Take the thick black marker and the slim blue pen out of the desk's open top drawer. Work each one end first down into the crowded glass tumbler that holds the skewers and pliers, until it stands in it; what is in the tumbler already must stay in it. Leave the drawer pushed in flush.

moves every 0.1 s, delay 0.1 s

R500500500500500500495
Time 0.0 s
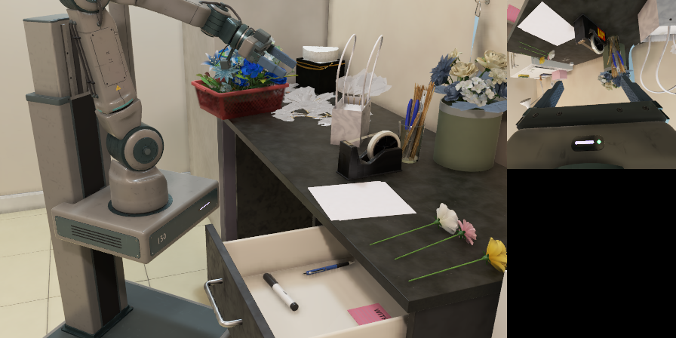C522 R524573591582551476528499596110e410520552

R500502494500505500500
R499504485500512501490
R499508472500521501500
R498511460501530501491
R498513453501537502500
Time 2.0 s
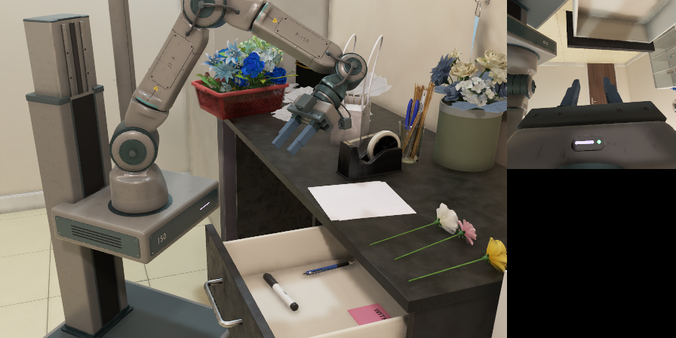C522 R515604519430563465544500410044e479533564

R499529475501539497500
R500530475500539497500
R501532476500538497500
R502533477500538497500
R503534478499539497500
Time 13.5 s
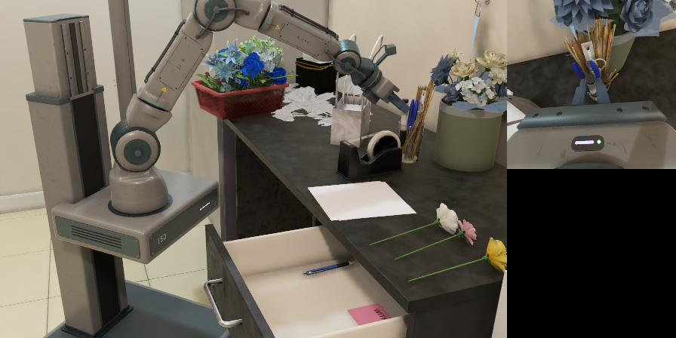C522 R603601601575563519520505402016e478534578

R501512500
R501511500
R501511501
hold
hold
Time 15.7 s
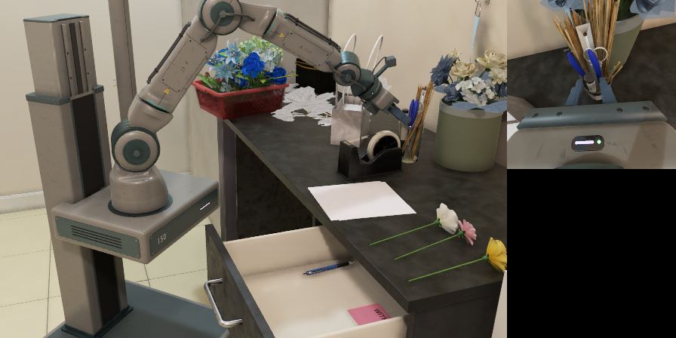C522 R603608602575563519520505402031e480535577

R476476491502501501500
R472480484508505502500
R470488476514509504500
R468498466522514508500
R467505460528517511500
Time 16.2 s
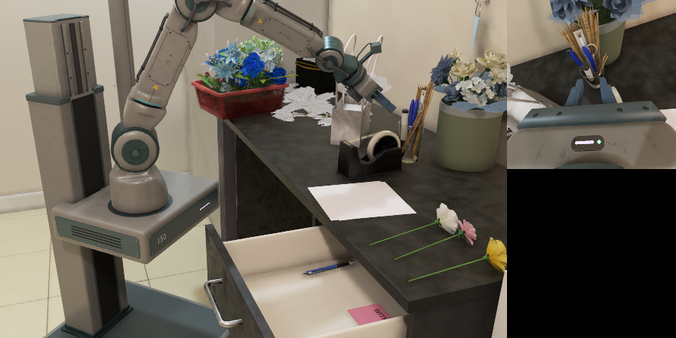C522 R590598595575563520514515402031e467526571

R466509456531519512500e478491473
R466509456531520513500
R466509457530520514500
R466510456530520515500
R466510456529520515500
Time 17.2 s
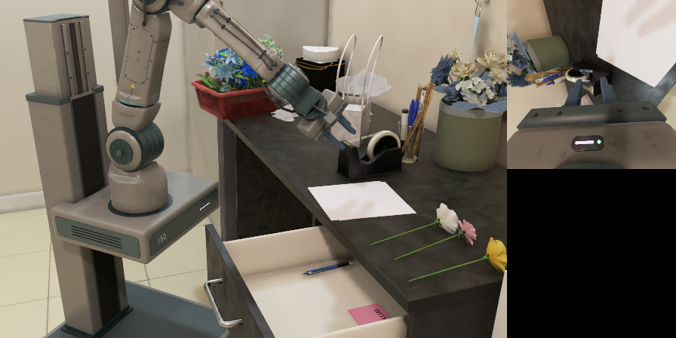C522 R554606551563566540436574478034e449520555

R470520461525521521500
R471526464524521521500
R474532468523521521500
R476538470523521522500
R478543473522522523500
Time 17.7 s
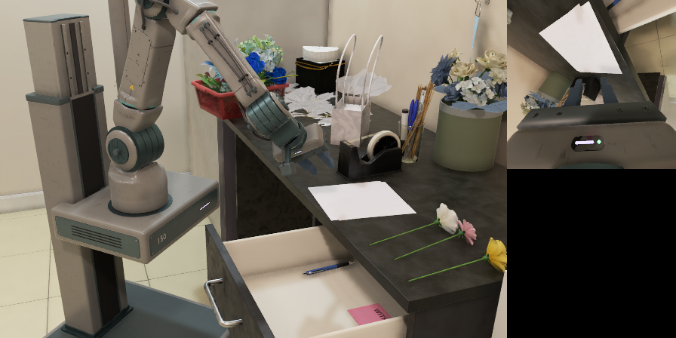C522 R539618531555568548417543535034e454523546

R480547475521522523500
R484551479518519521500
R490555483515516518500
R499555491509511513500
R506551498505506507500
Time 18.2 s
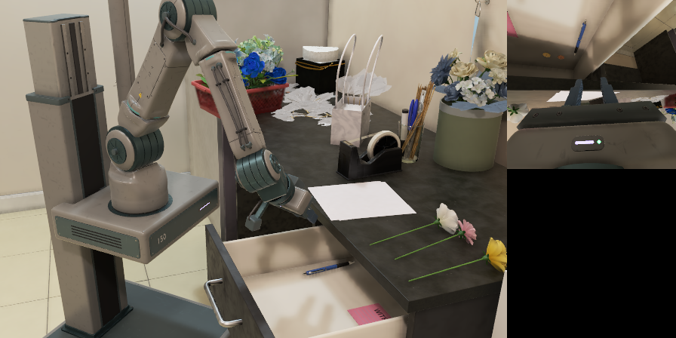C522 R530643519547569554429494570034e469534531

R509540502
R508528502500501501500
R505514502
R502505501
hold
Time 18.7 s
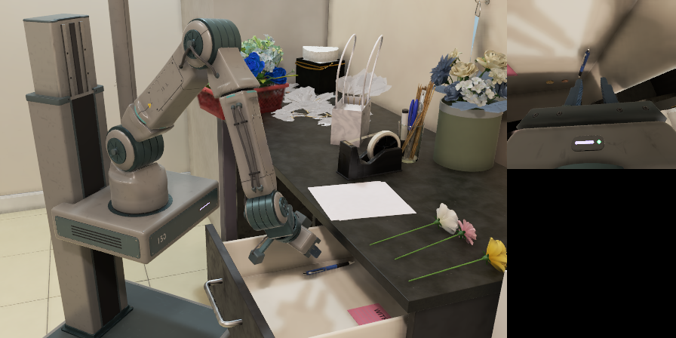C522 R533661519545570555434485573034e479545523

hold
hold
R503509503
R506519507
R508526509
R508526508
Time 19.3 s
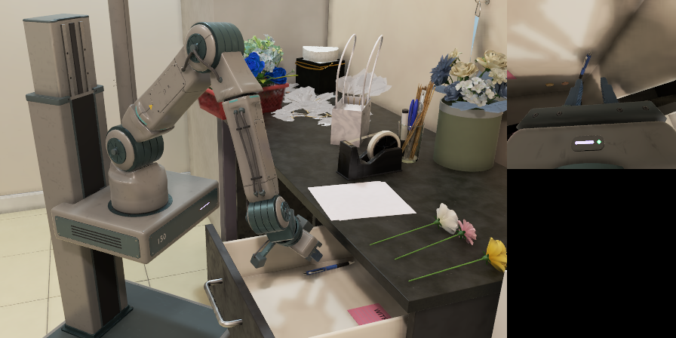C522 R535665520546570555434486574034e482548522

R505522505
R502517503
R500514501
R500513500e507509497
R500508500e505506499
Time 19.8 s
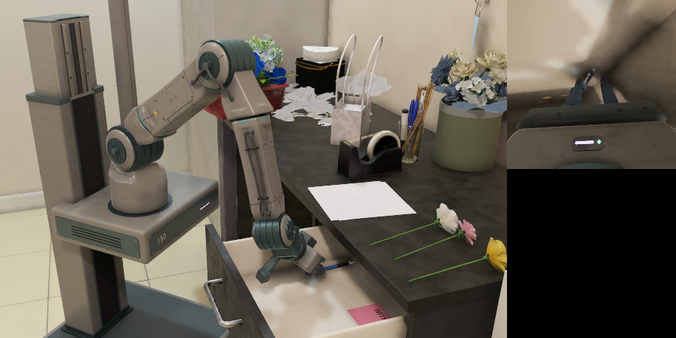C522 R537676523546570555434486573034e487555518

R500505500500501500500e503503500
hold
hold
R501503497500500502494
R502502494
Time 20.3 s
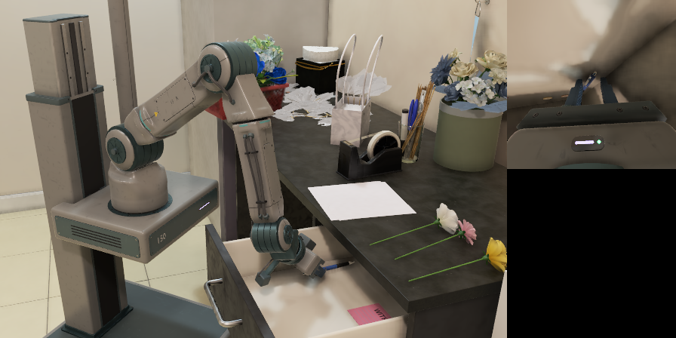C522 R537676522547569555434487574031e488556518

R502501493500500501494
R503501491
R502500494499500500494
hold
R500500499500500501495
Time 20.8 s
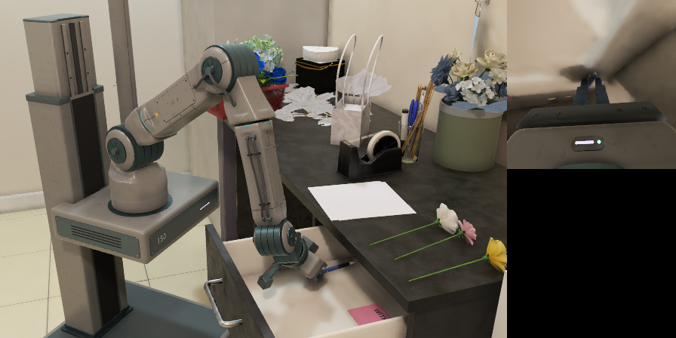C522 R538677520546570555434486574014e488557517

hold
R500500500500501500496
hold
hold
R496493494
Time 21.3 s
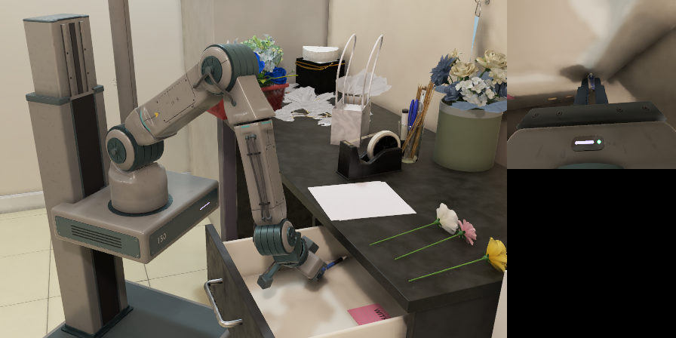C522 R538676520546570554434486574011e488557517

R492486487
R487478479
R484474475499499501500
R482469471498499502500
R480467469496500503500
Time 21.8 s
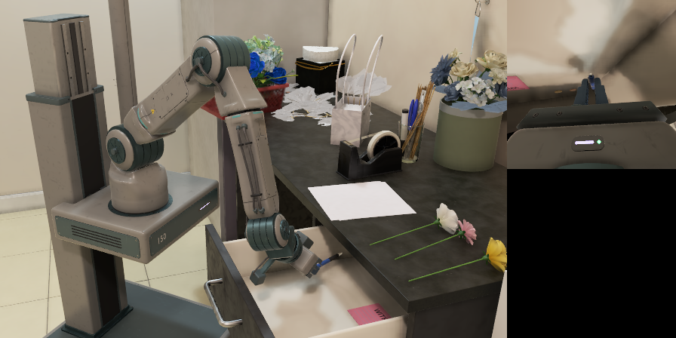C522 R533669512546570554434486574011e483552517

R477464464494500505500
R474460460492500507500
R475454461492500507500
R478450466493500506500
R486444477495499504500
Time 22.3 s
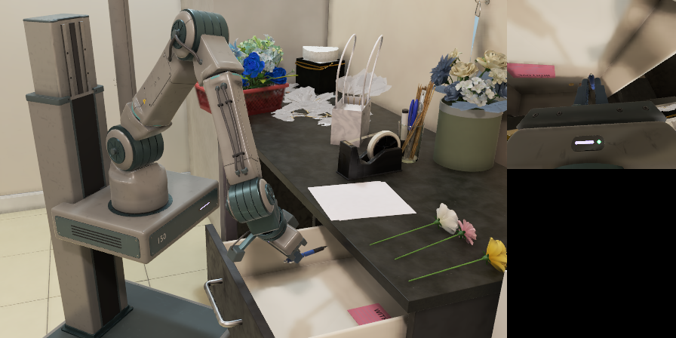C522 R521649494539580546435488575011e472540523

R495440489496497501500
R507440507495490494500
R518445522492483488500
R527454534489476484500
R532460540487473481500
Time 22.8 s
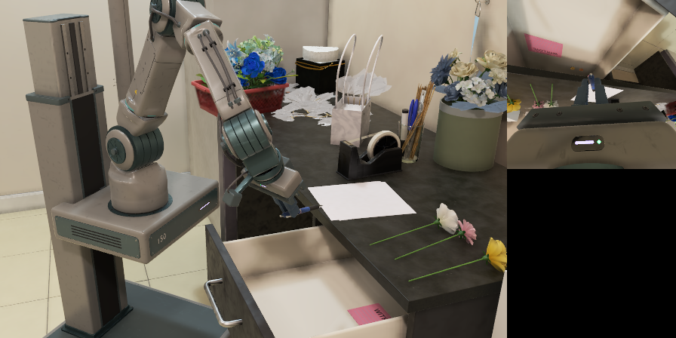C522 R521619491538583541426500567011e461529534

R534464542486471480500
R534464542485472480500
R534464542484472480500
R534465543483472480500
R533468544483473480500
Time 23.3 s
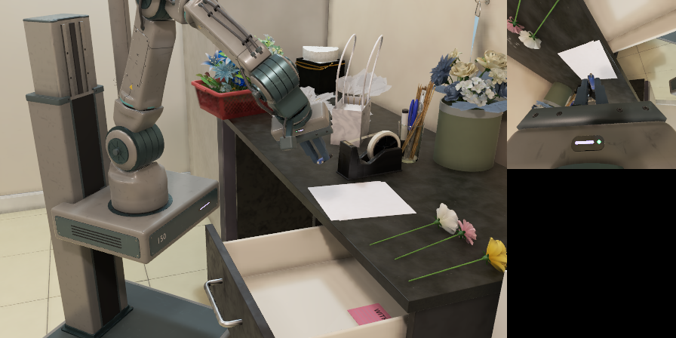C522 R539598515546579540411545513011e451522548

R532472545482473481500
R532476547481474481500
R532478548481474481500
R532482550480474482500
R532485551479474482500
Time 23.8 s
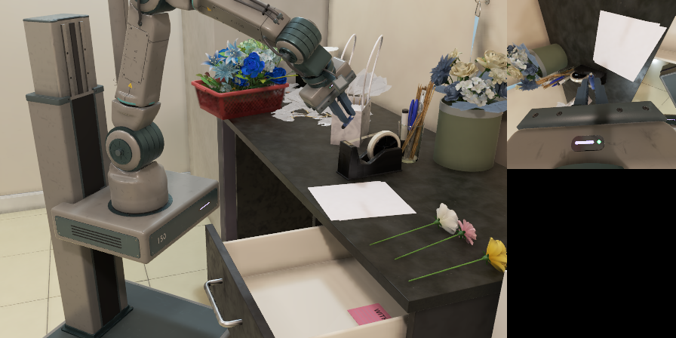C522 R554585537553576538434565461011e448520554

R531489553479475482500
R531492553478475482500
R531494554477476482500
R531495555477476483500
R533495553477478484500
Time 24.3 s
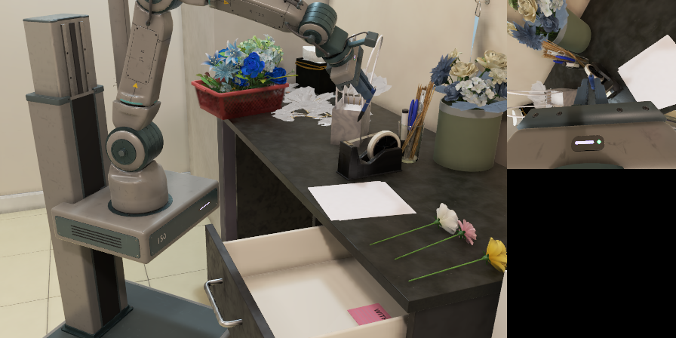C522 R571580564560572534483553417011e451521559

R536497549479480486500
R540498539485486490500
R540498527491491494500
R535499515496496497500
R527500508
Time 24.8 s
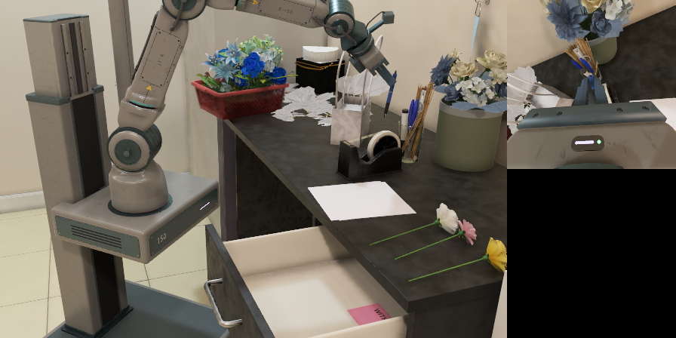C522 R590578586565570530519524405011e465525562

R515500503
hold
hold
hold
R506503502
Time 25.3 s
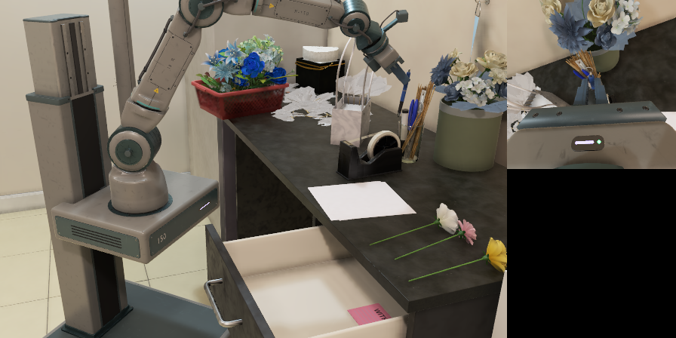C522 R597578588566569530520523405011e472529563

R513505504501501499500
R516509505501502499500
R514510505501502499500e512508506
R509511504501501499500e508505505
R504513502
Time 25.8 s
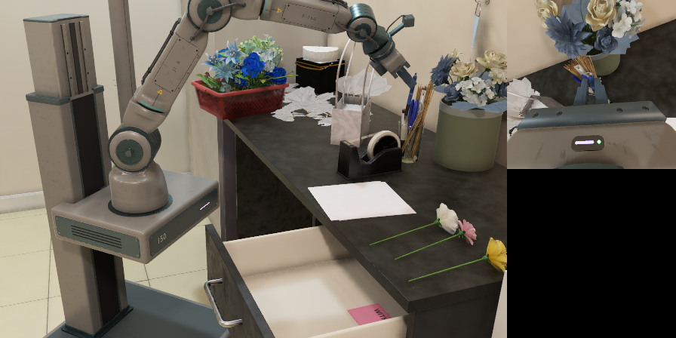C522 R602581590567568530518524405011e477532564

R499512501
R499511501
R499507501
hold
hold
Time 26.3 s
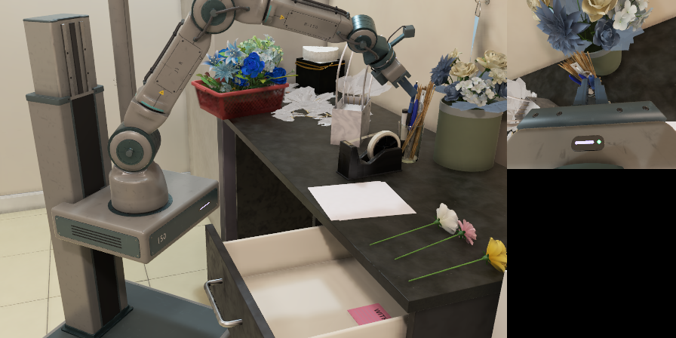C522 R603587591567568530518524405011e478532565

hold
R500506502
R499512503
R499517504
R498517503
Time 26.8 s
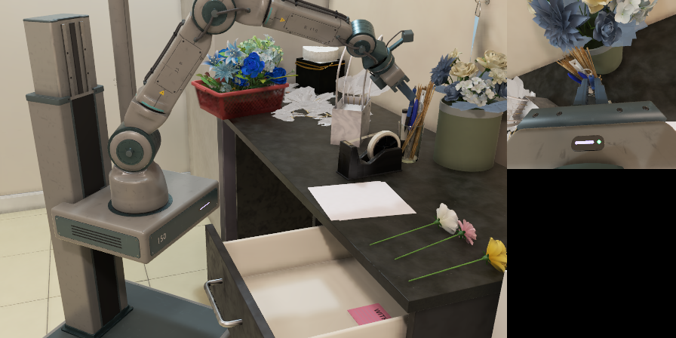C522 R603590592567568530518524405011e478533565

R498519504
R499519504
R499517504
R499514503
R499508502
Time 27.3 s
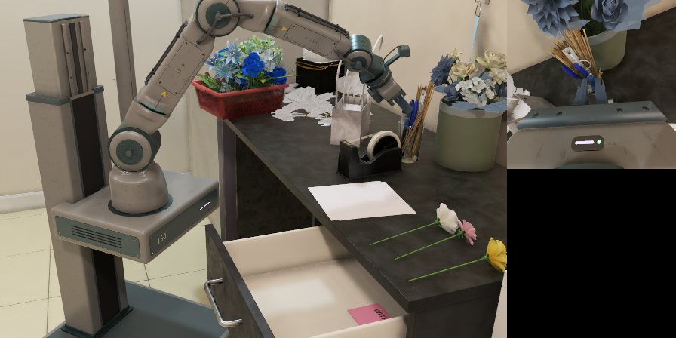C522 R602600594567568530518524405011e480534564

R500503500
hold
hold
R500506502
R500513503
R499517504
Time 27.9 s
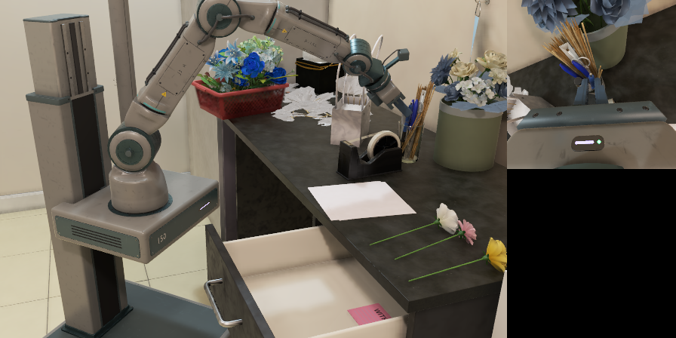C522 R602602594567568530518524405011e481534564

R499516503
R499509502
R500504501
hold
hold
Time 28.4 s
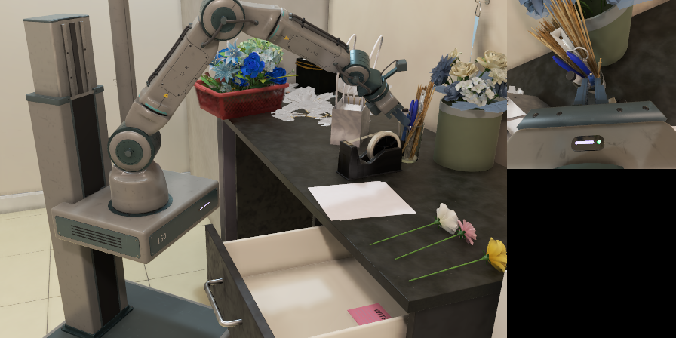C522 R602608596567568530518524405011e483536564

hold
R500499500500500500512
hold
hold
hold
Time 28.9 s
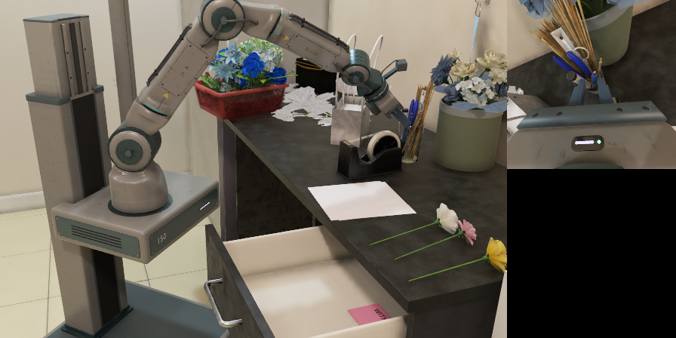C522 R602608596567568530518524405023e483536564

hold
hold
hold
hold
R494492497
